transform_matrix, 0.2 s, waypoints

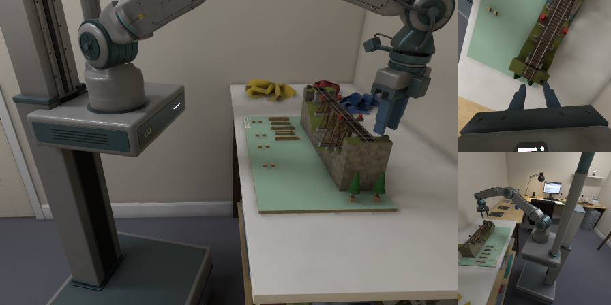R 724 -72 176, -5 5 -100, 68 73 0, 36. Base. Camera 548 -745 440, -21 86 -47, 97 23 0
matrix: -0.728 0.684 -0.054 0.724 0.682 0.730 0.052 -0.072 0.075 0.001 -0.997 0.176; gripper: 0.036
base: 0.000 0.000 0.000

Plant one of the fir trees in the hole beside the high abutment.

matrix: -0.546 0.835 -0.067 0.732 0.829 0.550 0.101 -0.100 0.121 -0.001 -0.993 0.161
